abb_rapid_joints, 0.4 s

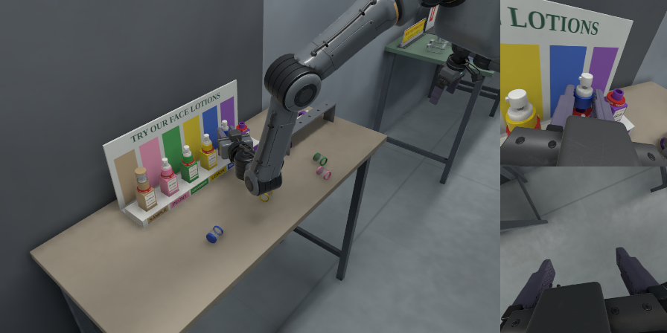R joints -29 10 -7 129 -5 -89 1, 299 -238 933, 19 -6 -98, 25 -96 11, 94. L joints -5 64 -73 62 75 11 89, 363 576 940, 99 -6 -8, -7 -100 -2, 29. Torso joints 577. Base. Camera -647 919 1611, 73 -31 -60, -39 -92 0
T_ROB_R: MoveAbsJ [-28.7,10.2,-6.7,129.0,-5.3,-89.0,1.4], vmax, fine, tool0;
T_ROB_R: g_MoveTo 94.0;
T_ROB_L: MoveAbsJ [-5.0,63.6,-72.9,62.3,74.9,11.5,88.6], vmax, fine, tool0;
T_ROB_L: g_MoveTo 28.7;
Set_torso [577.4];
Set_base [0.0,0.0,0.0];

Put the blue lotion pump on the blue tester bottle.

T_ROB_L: MoveAbsJ [-5.0,63.9,-73.0,62.7,74.5,11.3,88.2], vmax, fine, tool0;
T_ROB_L: g_MoveTo 41.7;
Set_base [-0.1,0.2,0.0];
